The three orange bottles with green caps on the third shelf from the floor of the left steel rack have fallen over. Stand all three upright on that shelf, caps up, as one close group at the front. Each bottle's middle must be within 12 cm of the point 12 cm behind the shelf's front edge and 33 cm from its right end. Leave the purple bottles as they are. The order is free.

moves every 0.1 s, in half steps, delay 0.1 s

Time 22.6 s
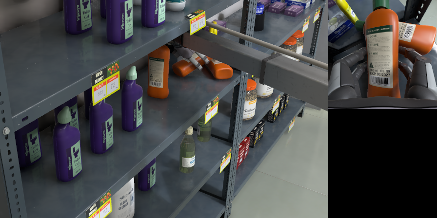C529 R537691688548571551559517421065t519460646i518541646m482535646r482463647e524647638

R500498500503494502500r500538487
R500496500506490506500
R503494499509488508500
R503494499509488508500
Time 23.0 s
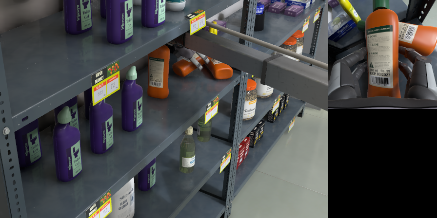C529 R537691689543570556562522425065t519460646i518541646m482535646r482464646e527647635

R502494497509486508500
R502492497509486508500
R503492495509486508500
R504492493509486508500
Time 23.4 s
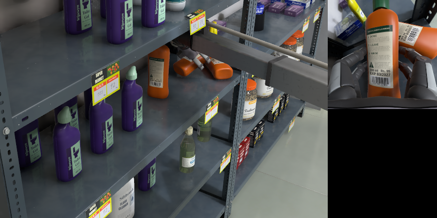C529 R537690689534568565568530433065t519460646i518541646m482535646r482464646e533647630

R504488489510486510500
R506484485512484511500
R510482478514480512500
R514480471515476513500
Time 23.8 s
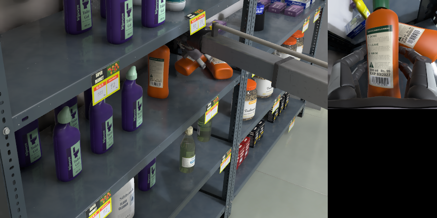C529 R538687686521565573572540444065t519460646i518541646m482535646r482464646e542647622

R522476462517472514500
R526470455518470517500
R530468446520472518500
R536466440520474518500
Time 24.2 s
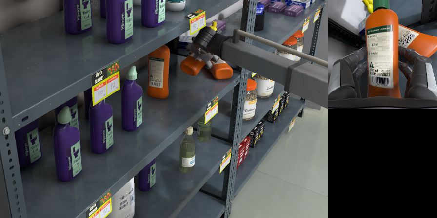C529 R542681678498556583576555465065t519460646i518541646m482535646r482464646e560647607

R543464432518474517500
R548462426519474520500
R550460420519476520500
R552458417518478517500
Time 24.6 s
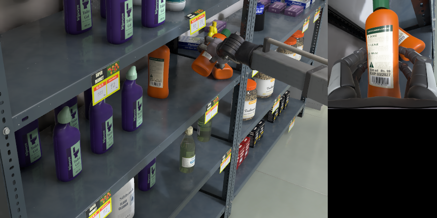C529 R551673663476543587572568486065t519460646i518541646m482535646r482464646e581647590

R556456412518480517500
R558456413518482517500
R558456413518482517500
R553456418516484516500
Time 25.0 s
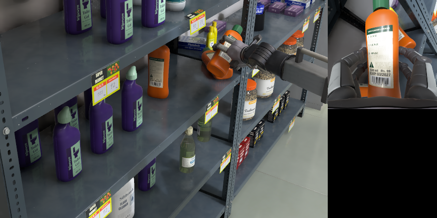C529 R560665647462530587566575503065t519460646i518541646m482535646r482464646e597647576

R545462429514488512500
R537470443512490511500
R523482467
hold
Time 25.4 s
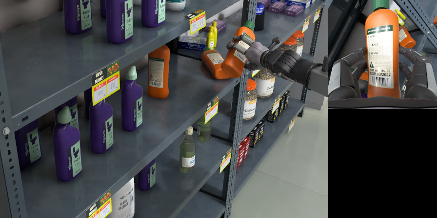C529 R569658634452518586558580516065t519460646i518542646m482535646r482464646e612647561

R498500499
hold
R501500498
R500504500e500508500
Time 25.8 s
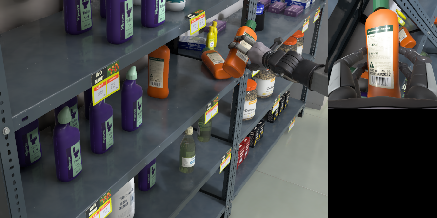C529 R569658633452517586558580516065t519460646i518542646m482535646r482464646e614647560

R500514500e500516500
R501524498e500528500
R501534498e501536498
R501544498e500542500
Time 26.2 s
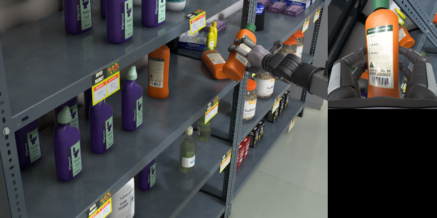C529 R569662633452517586558580516065t519461646i518542646m482535646r482464646e614651560

R500552500e499546502
R500558500e499548502
R500556500e499546502
R501554498e500546500
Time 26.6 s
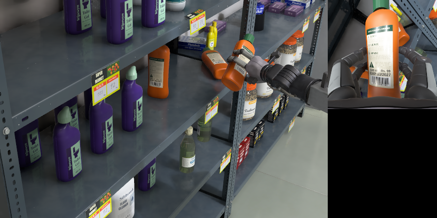C529 R569673633452519586558580515065t519461646i518542646m482535646r482464646e614661560

R501550498e500548500
R500548500e500546500
R500548500e500546500
R500552500e500546500
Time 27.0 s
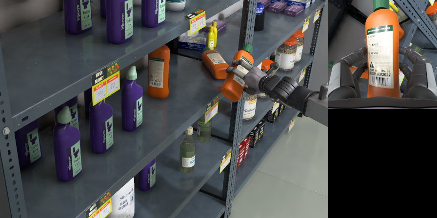C529 R569683633452519586558580515065t519461646i518542646m482535646r482464646e613671560

R501554498e500548500
R501552498e500546500
R501550498e500548500
R500548500e500546500
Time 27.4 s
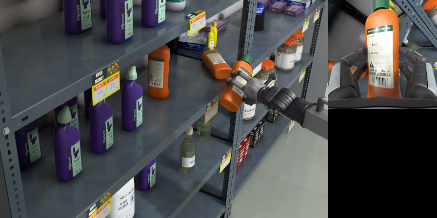C529 R569693633452519586558580515065t519461646i518542646m482535646r482464646e614681560

R500552500e500546500
R500554500e500548500
R501552498e500546500
R501548498e500546500
